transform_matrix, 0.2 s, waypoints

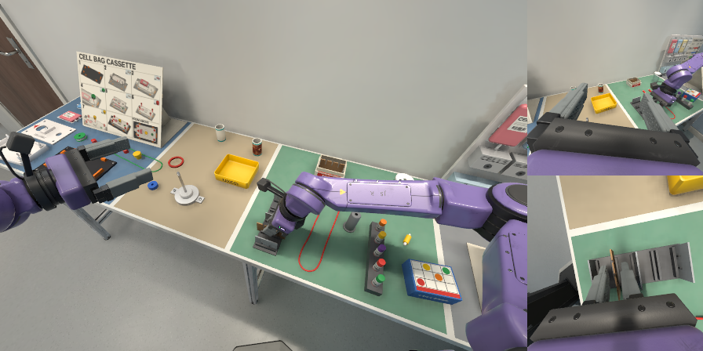R 443 -65 49, 18 35 -92, 89 -46 0, 24. L 484 212 303, 59 -79 -16, -81 -57 -13, 94. Base. Camera 128 -9 623, 66 -8 -75, -11 -99 0
right matrix: 0.427 0.886 0.182 0.443 0.815 -0.464 0.346 -0.065 0.391 0.001 -0.920 0.049; gripper: 0.024
left matrix: -0.011 -0.810 0.586 0.484 -0.207 -0.572 -0.794 0.212 0.978 -0.130 -0.161 0.303; gripper: 0.094
base: 0.000 0.000 0.000

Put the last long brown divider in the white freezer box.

right matrix: 0.427 0.886 0.182 0.443 0.815 -0.464 0.347 -0.065 0.392 0.000 -0.920 0.048; gripper: 0.001
left matrix: -0.011 -0.810 0.586 0.484 -0.207 -0.572 -0.794 0.212 0.978 -0.130 -0.162 0.303
